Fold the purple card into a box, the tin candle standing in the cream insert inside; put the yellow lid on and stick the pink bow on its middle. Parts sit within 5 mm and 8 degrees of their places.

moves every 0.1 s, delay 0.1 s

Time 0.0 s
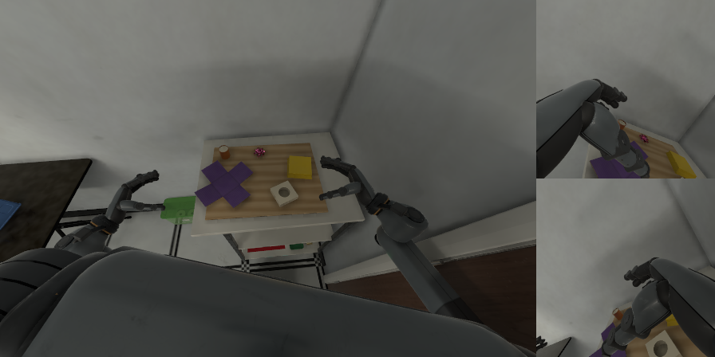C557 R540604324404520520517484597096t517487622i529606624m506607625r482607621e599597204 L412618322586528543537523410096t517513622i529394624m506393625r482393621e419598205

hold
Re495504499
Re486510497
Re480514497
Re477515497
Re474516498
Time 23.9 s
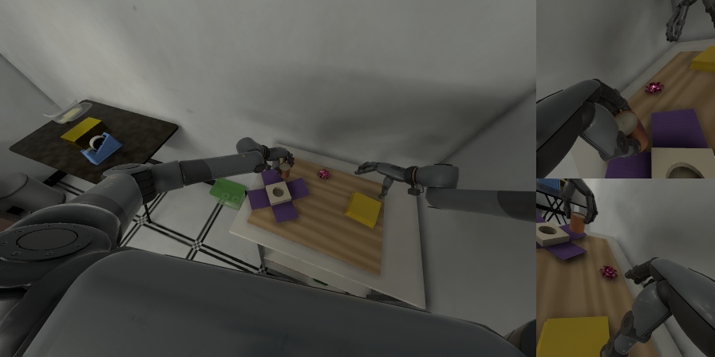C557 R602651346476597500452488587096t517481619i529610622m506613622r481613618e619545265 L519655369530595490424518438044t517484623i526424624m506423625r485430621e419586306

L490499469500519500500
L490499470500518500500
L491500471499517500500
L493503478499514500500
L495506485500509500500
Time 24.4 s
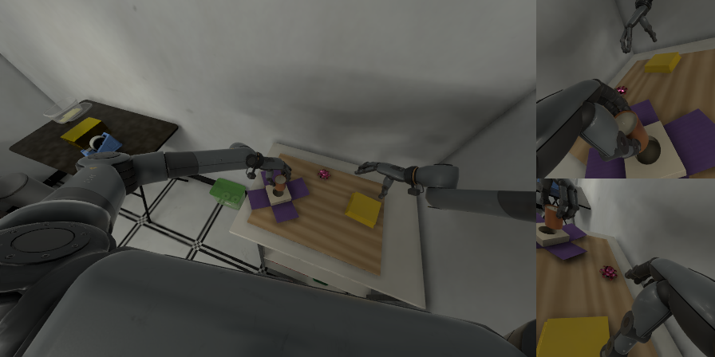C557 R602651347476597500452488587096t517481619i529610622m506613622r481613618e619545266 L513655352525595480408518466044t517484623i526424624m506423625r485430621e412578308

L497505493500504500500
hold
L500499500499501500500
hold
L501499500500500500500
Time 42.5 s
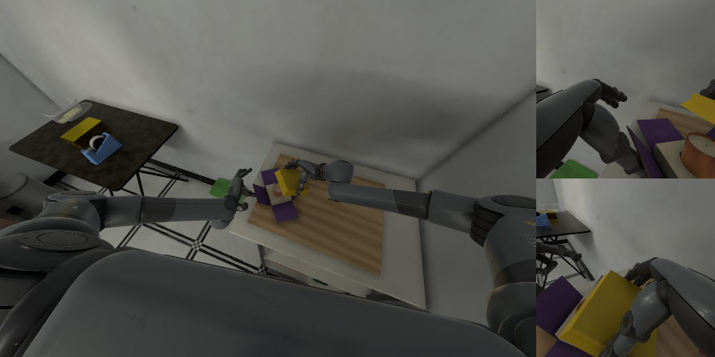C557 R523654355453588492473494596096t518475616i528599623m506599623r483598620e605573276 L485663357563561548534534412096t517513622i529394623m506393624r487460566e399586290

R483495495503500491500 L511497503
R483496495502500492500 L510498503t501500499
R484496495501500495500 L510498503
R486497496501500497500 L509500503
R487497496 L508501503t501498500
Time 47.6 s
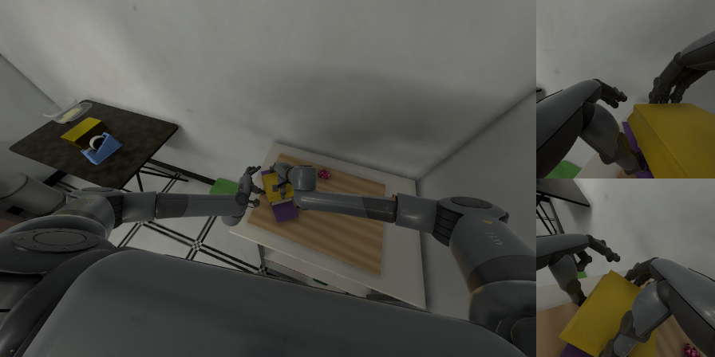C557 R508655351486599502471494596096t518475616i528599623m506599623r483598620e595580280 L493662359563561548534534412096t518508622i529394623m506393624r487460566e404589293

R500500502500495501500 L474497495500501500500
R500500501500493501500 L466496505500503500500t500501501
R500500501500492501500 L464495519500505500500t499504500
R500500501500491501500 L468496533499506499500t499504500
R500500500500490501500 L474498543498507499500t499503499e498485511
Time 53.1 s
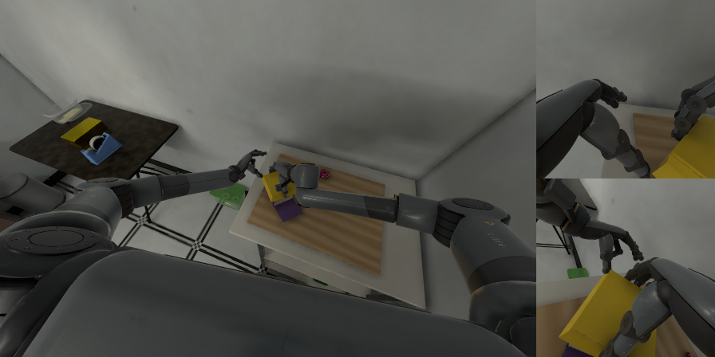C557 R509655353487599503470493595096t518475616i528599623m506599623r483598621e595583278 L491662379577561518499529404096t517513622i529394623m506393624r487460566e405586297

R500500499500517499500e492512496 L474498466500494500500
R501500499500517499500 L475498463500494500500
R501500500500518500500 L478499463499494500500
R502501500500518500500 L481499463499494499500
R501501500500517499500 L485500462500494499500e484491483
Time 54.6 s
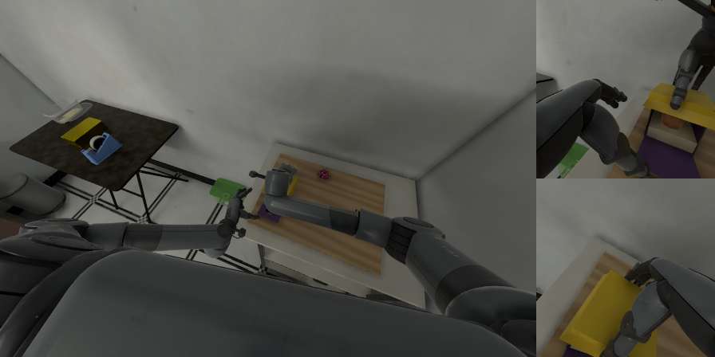C557 R511655353493599511549494587096t517475616i528599623m506599623r483599620e578597276 L484665332566561544533528410096t517513621i529394623m506393624r487460566e392589275

R500500500500501500500
Rt500501500
L500500501
hold
Rt499500500
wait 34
R500499500497499502500 L502507494499497500500
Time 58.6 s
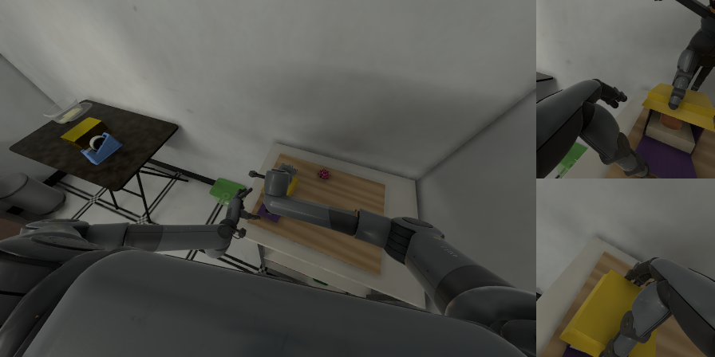C557 R511655353493599511549494587096t518475616i528599623m506599623r483599620e578597276 L485665332566561544534528410096t517513621i529394623m506393624r487460566e392589275

R500497500493497504500 L505514490499494500500
R500496500490496507500 L507517489500493500500
R500495499488495508500 L507516492500493500500
R499495499490496507500 L506510500
R498496499493497505500 L506503508
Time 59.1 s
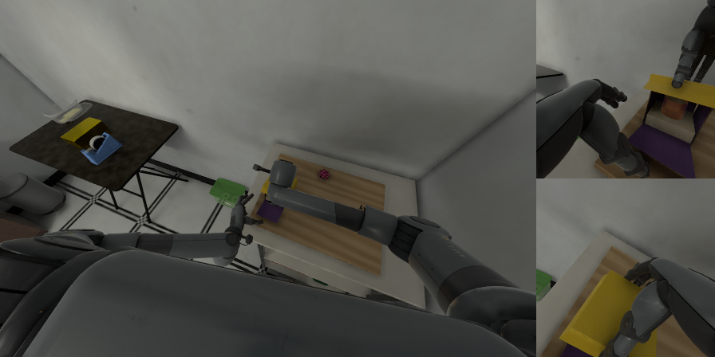C557 R511653352484599496544510589096t518475616i528599623m506600623r483599620e580595276 L487671328562561549542527413096t517513621i529394623m506393624r487460566e397596271

R498498499496498502500 L504499510500499500500
R499500500 L502498507
Re502497502 L502496506
R500500499 L504494507
L504491507e500496508
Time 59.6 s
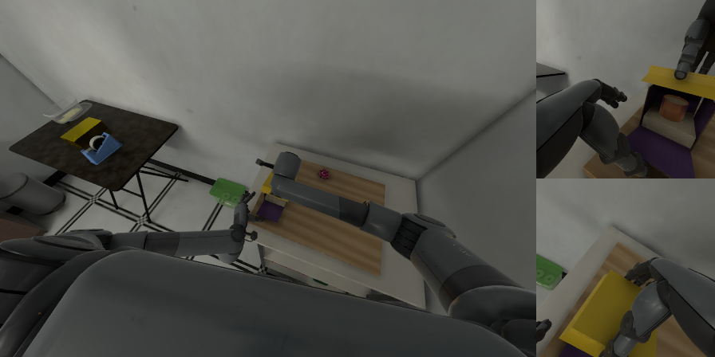C557 R511652352481598489541518590096t518475616i528599623m506600623r483599620e582594277 L489671332561561550544527414096t516513621i529394623m506393624r487460566e400598273

L503489507t501500500
L503489508
L505488510
L505490512t501499500
L506492513t501498500
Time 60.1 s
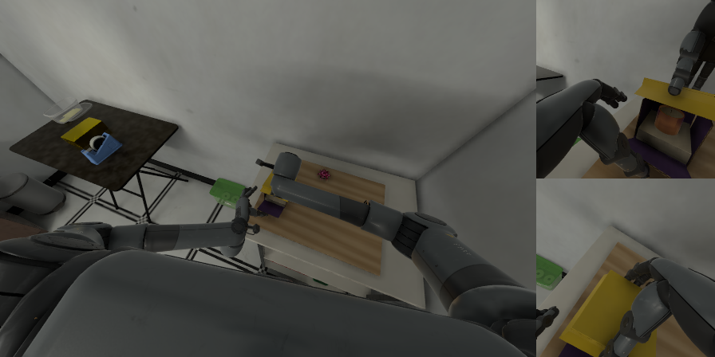C557 R511652352481598489541518590096t518475616i528600623m506600623r483599620e582594277 L491666336561561550544527414096t517513621i529394623m506393624r487460566e399596276

L506494514t501497501
L507495514t501496501
L506497513t501495502
L505497511t501495502
L504498510t501495501
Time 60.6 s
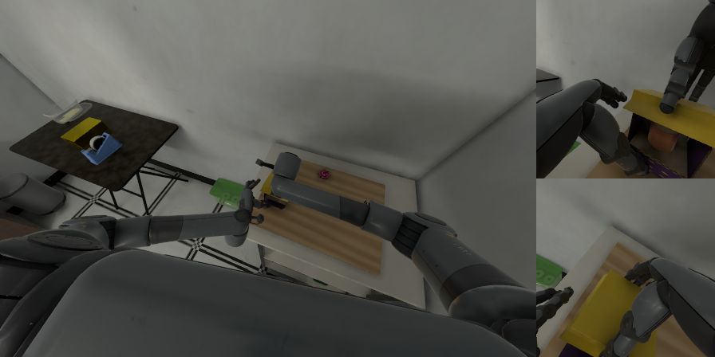C557 R511652352481598489541518590096t518475616i528600623m506600623r483599620e582594277 L495663343561561550544527414096t517510622i529394623m506393624r487460566e401596279

L504500509t501497500
L504501508t500499499
L503502507t500501499
L502502506t500500501
L502502504t500500501
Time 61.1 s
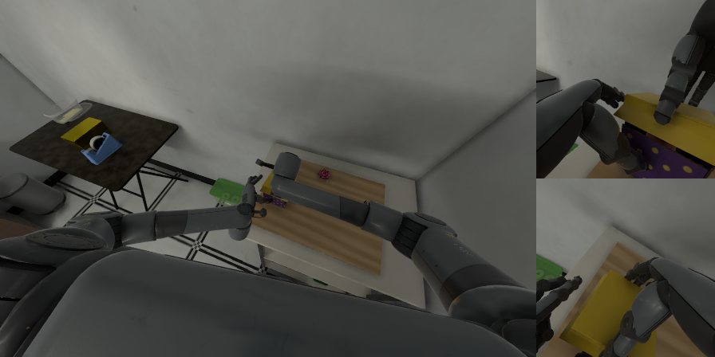C557 R511652352481598489541518590096t518475616i528600623m506600623r483599620e582594277 L497663348561561550544527414096t518508622i529394623m506393624r487460566e404597282

R499501499503500499500 L501501502
R499502498507500497500 Lt500498500
R499503498510500496500 Lt500499499
R499504499511500495500
R499504499511501495500 Lt500498500
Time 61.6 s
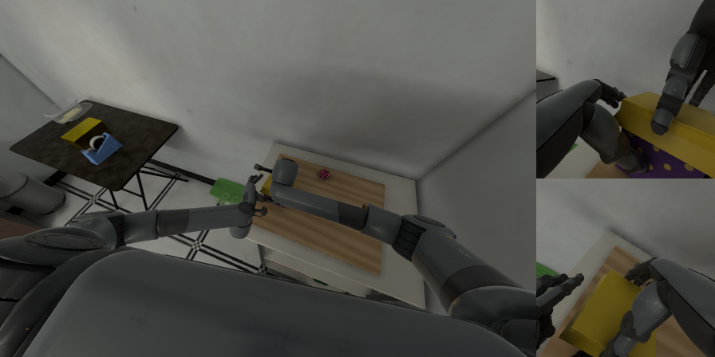C557 R510653352484599498541508591096t518475616i528599623m506599623r483599620e582595276 L497663349561561550544527414096t518509622i529394623m506393624r487460566e404597282

R500503498509501496500 L500500499
R500502499505500498500 L496499491
L493498483
L491498481t500501501
L492498483t500504500e491495495
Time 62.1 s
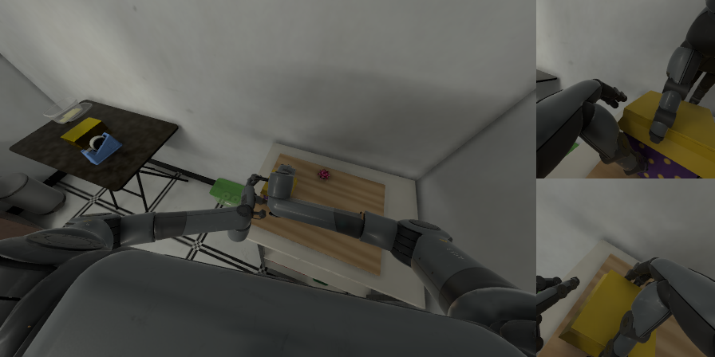C557 R510655352490599511542494591096t518475616i528599623m506599623r483598620e581597274 L496663346561561550544527414096t517507622i529394623m506393624r487460566e403596280

L496498490t500504500e495496499
R500500500 Lt500504499e498499500
hold
hold
hold
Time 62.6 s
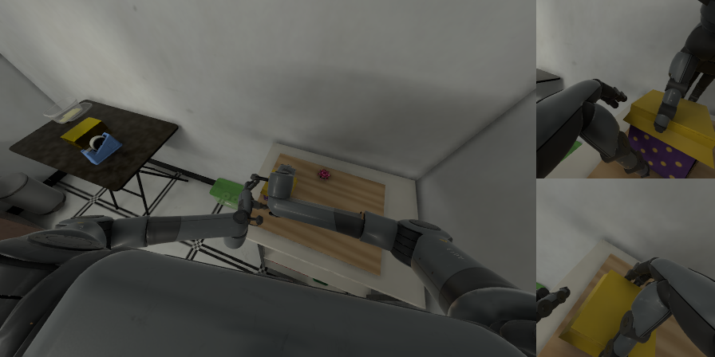C557 R510654351490599511542494591096t518475616i528599623m506599623r483598620e581597274 L494662341561561550544527414096t517513622i529394623m506393624r487460566e400595279

hold
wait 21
R499503501
R499506502500501500500
R499508501
R500508500
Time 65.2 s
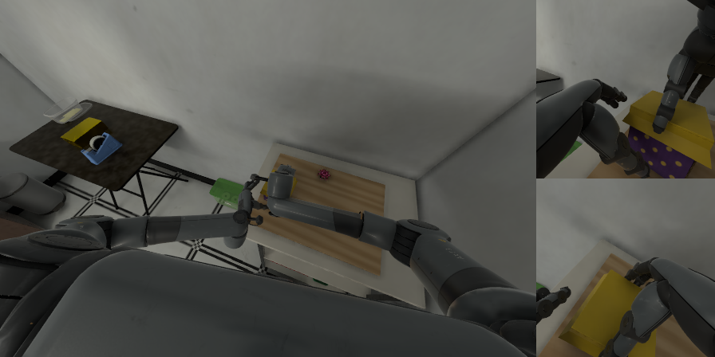C557 R510655352490599511542494590096t518475616i528599623m506599623r483598620e580597275 L494662341561561550544527414096t517513622i529394623m506393624r487460566e400595279

R500507500
R500506499 L500500500
R500504499
hold
hold
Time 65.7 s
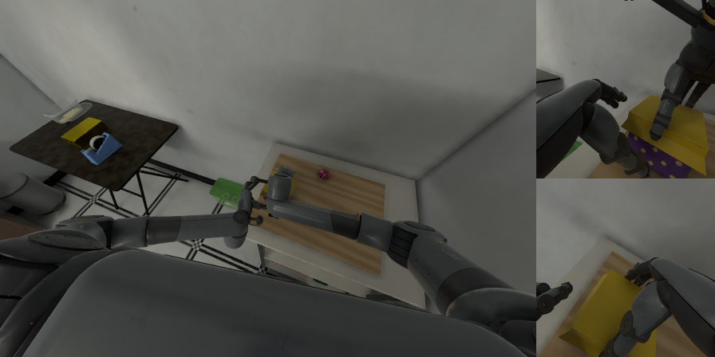C557 R510658352490599511542494590096t518475616i528600623m506599623r483599620e579598274 L494662341561561550544527414096t517513622i529394623m506393624r487460566e400595279

hold
hold
L500500500
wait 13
R500502499i500496501m500497500r500496501 L500486500
R500501499t499500500i500498500m500499500r500498500 L499472501500501501500
Rt500499500i500501500m500501500r500501500 L495464504499503502500
R500500500t500498499i500501500m500501500r500501500 L490463508499507503500
R500499500t500498499i500502500m500502500r500502500 L483473512499511506500
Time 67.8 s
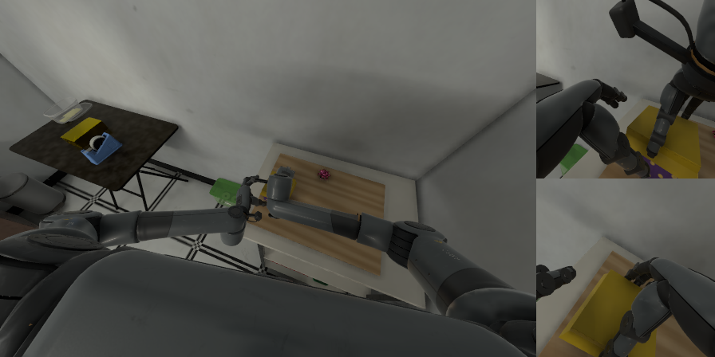C557 R510658352490599511542494590096t518473615i529601623m506601623r483600620e579598274 L492650342561563548540527413096t517513622i529394623m506393624r487460566e393586282

R500497500t500498499i500502500m500502500r500502500 L478486516499515507500
R500496500t500496497i500504500m500505500r500505500 L476495517499516508500
R500494500t500491491i501510497m500514496r499514496e502496504 L474498517499516508500
R500485500t499492492i502519490m500520491r498518492 L475499517498516508500
R503475501i502521486m500520488r498518489 L476500517498516509500
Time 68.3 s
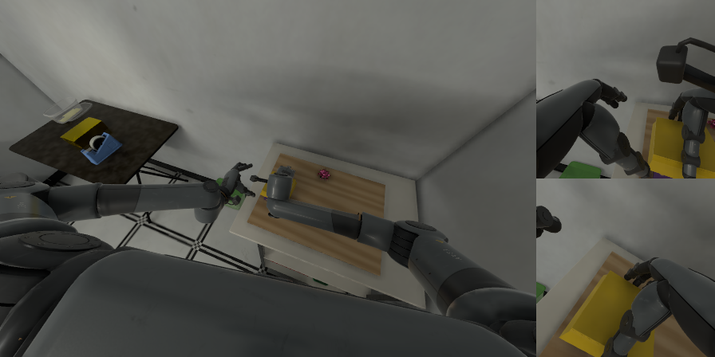C557 R510657352490599511543494590096t518468612i529607622m506608622r482607620e580597274 L481645349563571532514530406096t517513622i529394623m506393624r487460566e385568285

R515475507499503499500m500512491r498516488 L476499517499517509500
R530481513498506499500i501509492m500509492 L475499517499517508500
R541490518498508500500r499506495e517490500 L475499517498516508500e501476509
R546497521497509500500e517489500 L476499517498516509500e503477512
R549500522497509500500 L477499517499516509500e503483509
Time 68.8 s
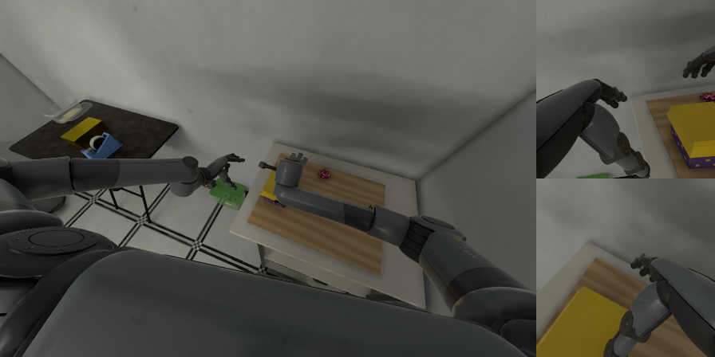C557 R521647357492599510549496587096t517463606i532629607m506630608r480630605e586593275 L468645358557581511480527406096t517513622i529394623m506393624r487460566e383554289

R549500521497509499500 L478500517499516508500
R548500520498509499500 L476500516498516509500
R547500520498509499500 L475500515498516509500
R546501520498509499500 L478500515499515508500
R546502521498509499500e504491505 L480501514499514507500
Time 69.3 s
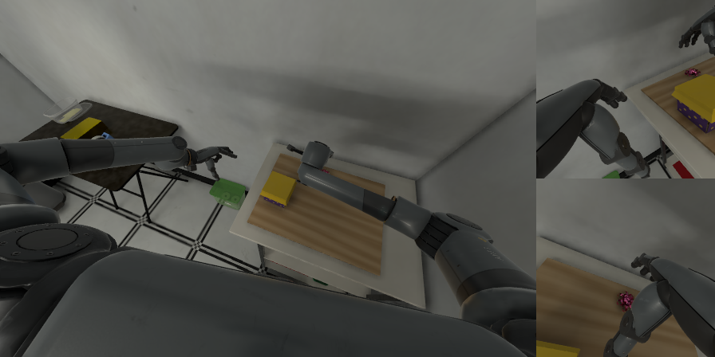C557 R550647369494600505565500576096t517463606i532630606m506631607r479631604e593588275 L453645367542591492446518418096t517513622i529394623m506393624r487460566e385552292

R541509519498508500500e501493506 L483499512499512506500
R535518515498507500500e496498506 L487499509499509505500
R521528508499504499500e491504503 L493500505499505503500
R508533503500502499500e487508502
R502531500e488509501
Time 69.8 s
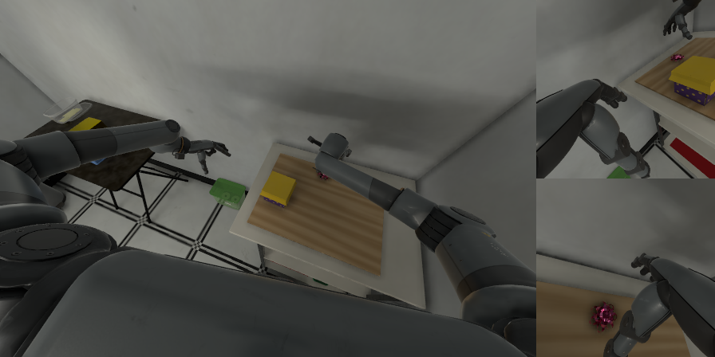C557 R567655376495600502573503568096t517463606i532630606m506631607r479631604e591587277 L446645371532594485432511428096t517513622i529394623m506393624r487460566e387554294

R500524499e490507500
R499514499
hold
hold
hold
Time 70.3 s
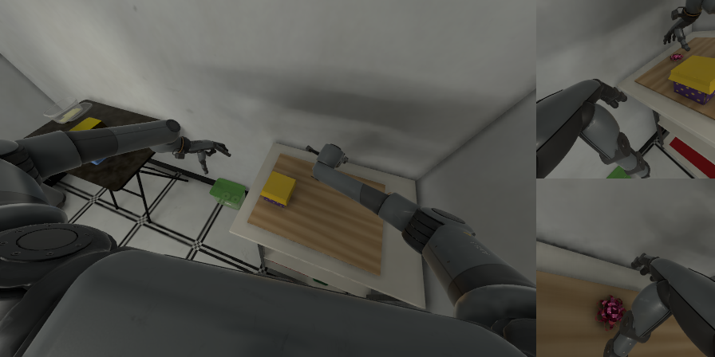C557 R567665376495600502573502568096t517463606i532630606m506631607r479631604e587590278 L446645372532594485432511428096t517513622i529394623m506393624r487460566e387554294

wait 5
Ri500499501
Rt500503503i499496505m500498502r500496502
Rt500510509i499490510m500492508r503468511
Rt500517512i498484513m500484513r507427498
Rt500519511i498481512m500482513r506421470
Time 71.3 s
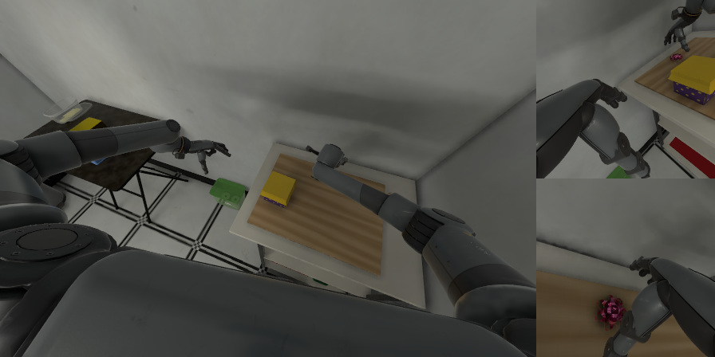C557 R567665376495600502573502568096t517469613i531624613m506626612r482609613e587590278 L446645372532594485432511428096t517513622i529394623m506393624r487460566e387554294

Rt500514507m500485509r504448453
Rt500508504i499492504m500491505
hold
Rm500498501r500499496
hold
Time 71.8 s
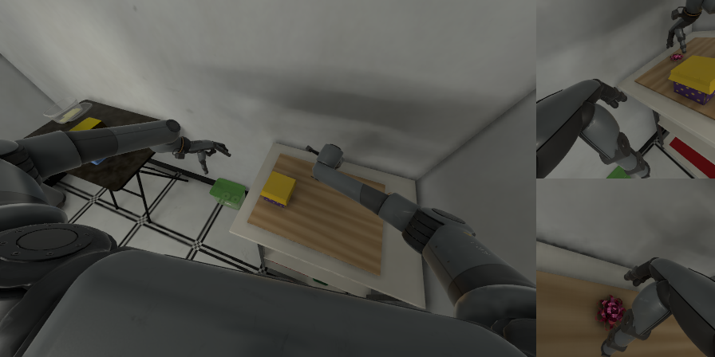C557 R567665376495600502573502568096t517487622i529605624m506607625r487540567e587590278 L446645372532594485432511428096t517513622i529394623m506393624r487460566e387554294

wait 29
R500504500t500510502i500497501m500496500
R499509500t500511502i499491501m500491500
R499511500t500509501i499489500m500488500
R499511500t500505500i500497499m500495500
R499511499t500503500i500498499m500495500
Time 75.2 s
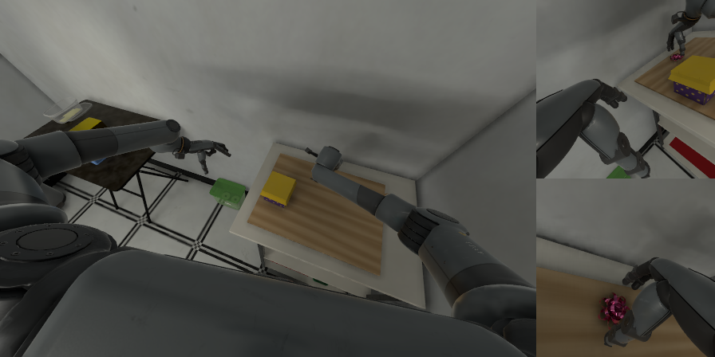C557 R567669377495600502573502568081t517498624i528594625m506597625r487540567e585591278 L446645372532594485432511428096t517513622i529394623m506393624r487460566e387554294

R499510499t500503500i500499500m500498500r500500499
R501509500t500508501i500495501m500495500r500500498
R500508500t499501500i500498500m500499500r500501500
R500507500t499498500i500501500m500499500r500500501
R500505500i500502500r500500501
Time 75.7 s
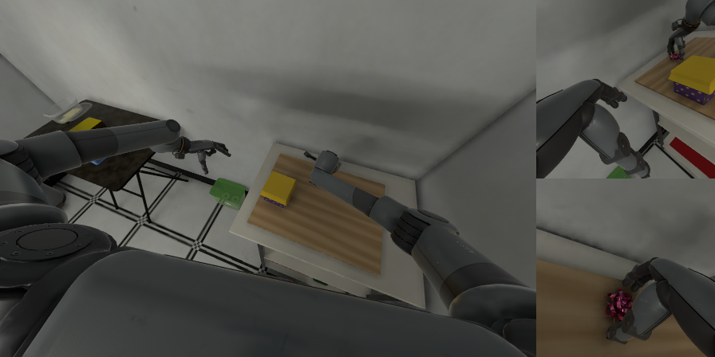C557 R567674376495600502573502568072t517503624i528591625m506593625r487540566e582592279 L446645372532594485432511428096t517513622i529394623m506393624r487460566e387554294

R500503500i500501500
R500503500
R501503500
R500503500
hold
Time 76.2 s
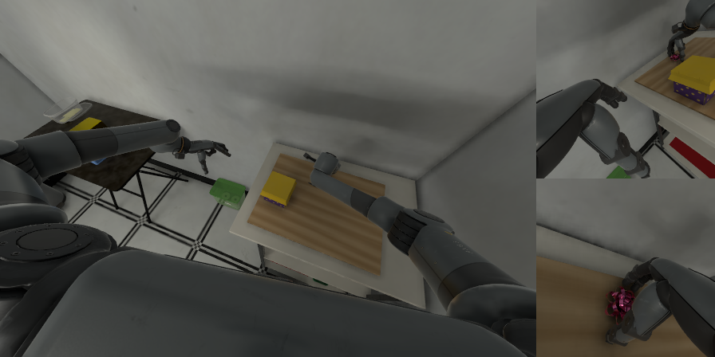C557 R567676377495600502573502568076t517501624i528593625m506593624r487540567e580593279 L446645372532594485432511428096t517513622i529394623m506393624r487460566e387554294

hold
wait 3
R500500500t500503500i500495500m500495500
R500499500
Rt500503500i500495500m500495500
Rt500503500i500495500m500495500
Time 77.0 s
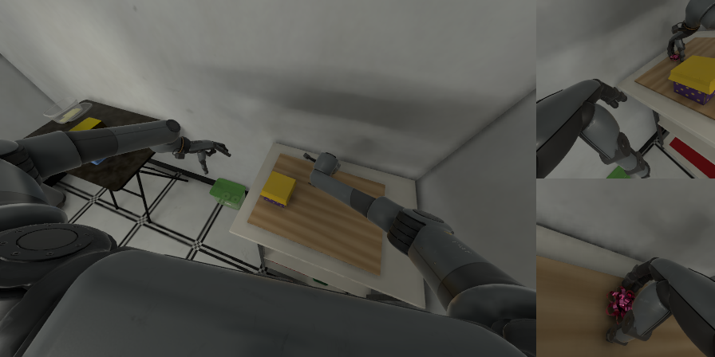C557 R567676377495600502573502568070t517503624i527589625m506590624r487540567e580593279 L446645372532594485432511428096t517513622i529394623m506393624r487460566e387554294

Rt500503500i500495500m500495500
Rt500503500i500495500m500495500
Rt500503500i500502500m500501500
Rt500503500
Rt500501500i500498500m500498500
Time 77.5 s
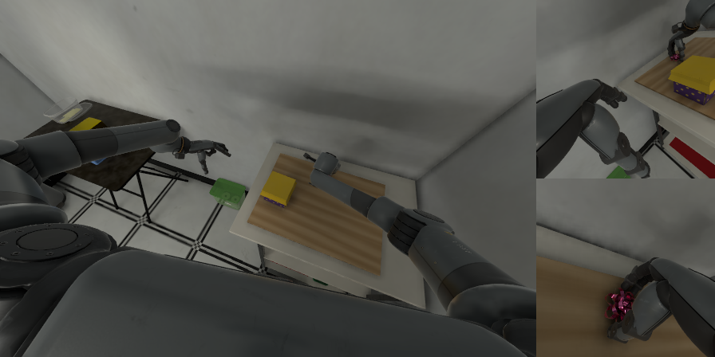C557 R567676377495600502573502568062t517507624i527585625m506585625r487540567e580593279 L446645372532594485432511428096t517513622i529394623m506393624r487460566e387554294

Rt500501500m500496500r500500497
Rt500501500i500496500
Rt500503500r500500497
Ri500498500r500500498
Rm500498500r500501498
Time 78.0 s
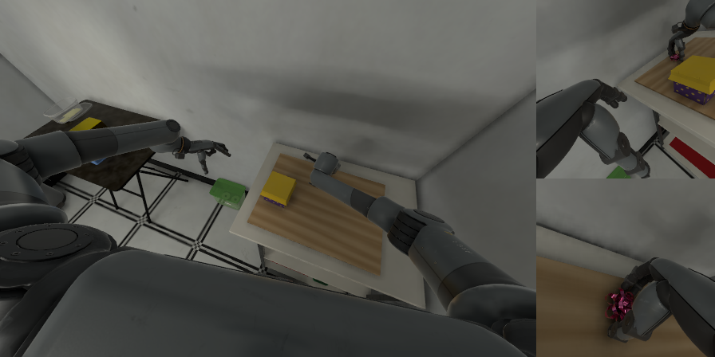C557 R567676377495600502573502568059t517507624i527582625m506583625r487541563e580593279 L446645372532594485432511428096t517513622i529394623m506393624r487460566e387554294

Rt500503500i500498500r500501498
Rt500504500
Ri500498500m500498500
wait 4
R500498500
R500497500
R500495500
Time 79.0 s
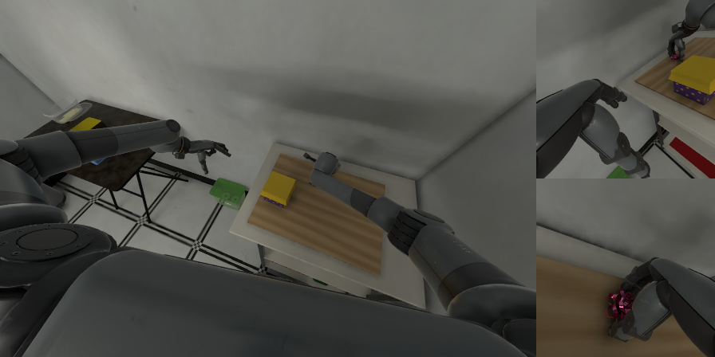C557 R567676377495600502573502568057t517508624i527582625m506582625r487541561e580593279 L446645372532594485432511428096t517513622i529394623m506393624r487460566e387554294

R500491499
R500482499
R501473500t500504500i500497500m500497500e517491499
R500465500e520488499
R499460500
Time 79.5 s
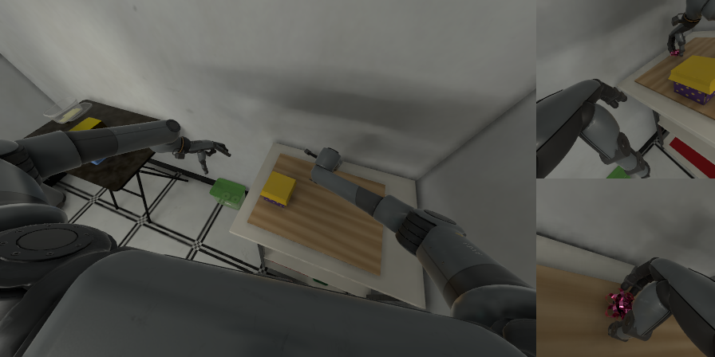C557 R567668376495600502573502568056t517508624i527581625m506582625r487541561e585591278 L446645371532594484432511428096t517513622i529394623m506393624r487460566e387554294

R494459498500498500500
R487461494500496500500
R474474488500492500500
R461487482500488500500e504499497
R453497479499486500500e500502497
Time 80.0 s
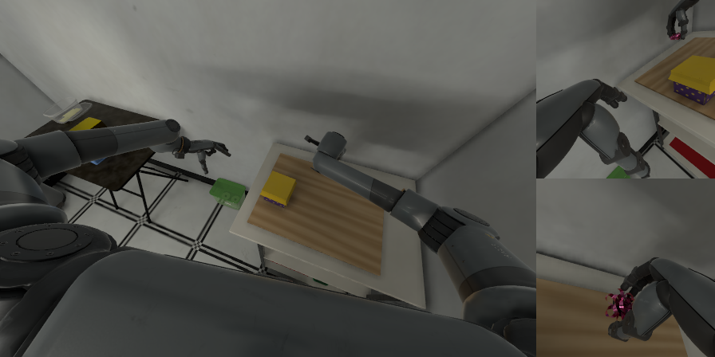C557 R559648373495600503567501574055t517509624i527580625m506581625r487541561e594587276 L446645372532594484432511428096t517513622i529394623m506393624r487460566e387554294

R452500479499485500500e497504498
R452501478500485500500t501504500i500497500m500497499e495506499 L500500500
R451501478500485500500e493506500
R452501478500485500500e491505502
R452500478500486500500e489505504
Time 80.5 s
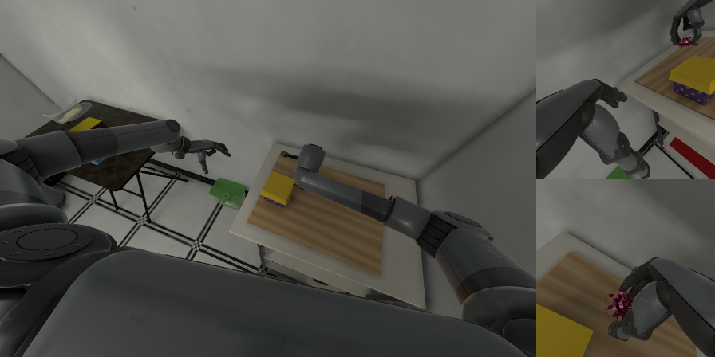C557 R535647362495600501547501589054t517509624i527579625m506580625r487541561e591589275 L446645371532594484432511428096t517513622i529394623m506393624r487460566e387554294

R454500479500486500500e488505504
R458501481499487500500e487505504
R468504486500490500500e489504503
R479507491500494500500e492503502
R491506495500497500500
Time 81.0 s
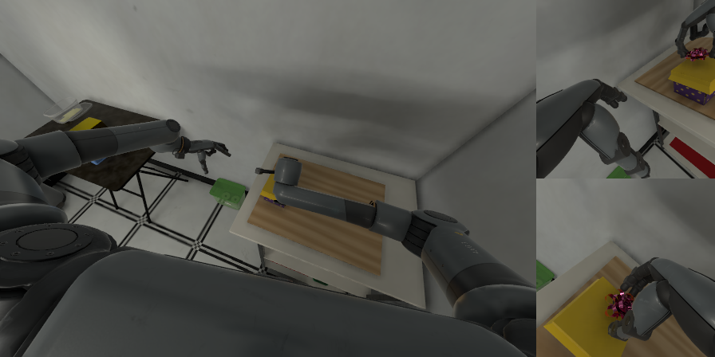C557 R511648351496600501523500597054t517509624i526579625m506580624r487541561e585592278 L446645372532594485432511428096t517513622i529394623m506393624r487460566e387554294

R497502498t499505500m500498500
hold
hold
hold
hold
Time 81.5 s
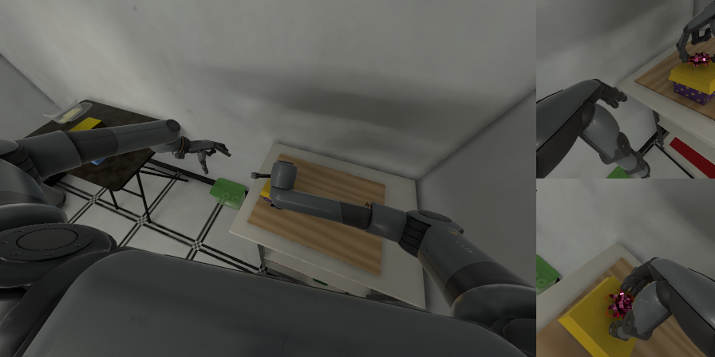C557 R510649351496600500521501598053t516510624i526579625m506580625r487541561e584592278 L446645372532594485432511428096t517513622i529394623m506393624r487460566e387554294

hold
hold
hold
hold
hold
hold
hold
Rt501504500i500497500m500497500
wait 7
R501505499
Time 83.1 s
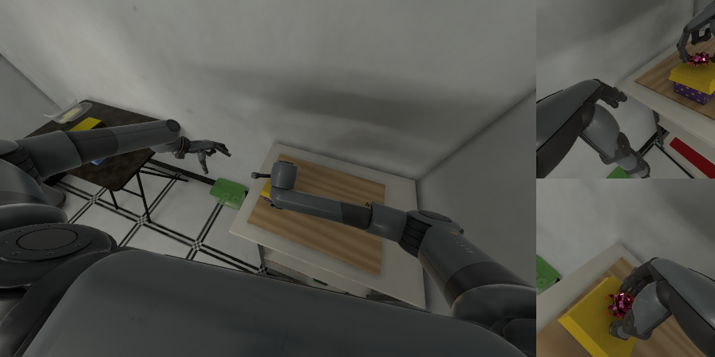C557 R510649351496600500521501598051t517511624i526578625m506578625r487541561e584592278 L446645372532594485432511428096t517513622i529394623m506393624r487460566e387554294

R501510498
R500510498
R500507499
R500504500
hold
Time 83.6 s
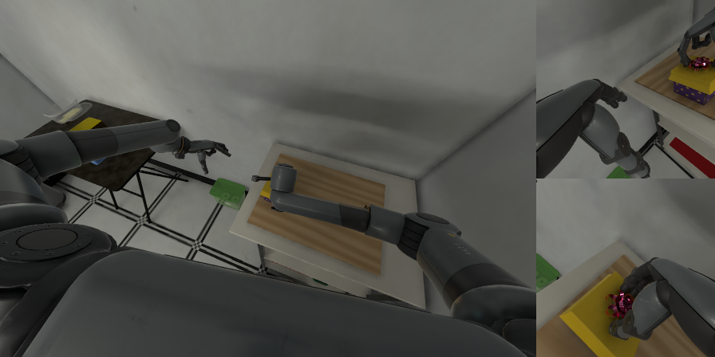C557 R510653350496600501521500598051t517511624i526577625m506578625r487541561e583593277 L446645372532594485432511428096t517513622i529394623m506393624r487460566e387554294

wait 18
Rt499497500i500503500m500503500
Rt499496500
Rt499495500
R501502500i500503500
Rm500503500
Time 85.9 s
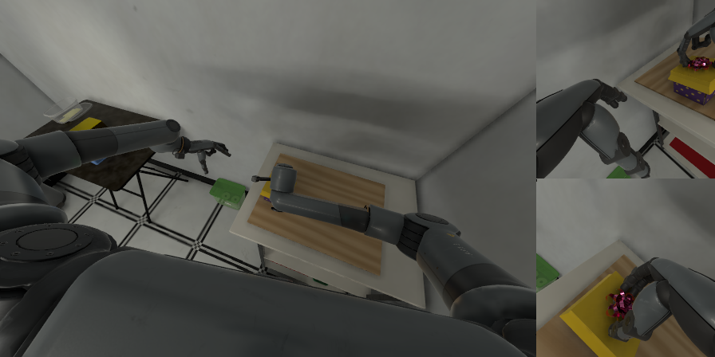C557 R510653350496600501521500598057t516506624i527580625m506579624r487541561e583593277 L446645372532594485432511428096t517513622i529394623m506393624r487460566e387554295

Rt500498500i500503500
Ri500503500
Rm500503500
Rt500498500i500503500
hold
Ri500503500m500503500
Rt500499500
Rt500499500i500503500
Rt500499500m500503500
Rt500498500
Ri500503500
Ri500502500
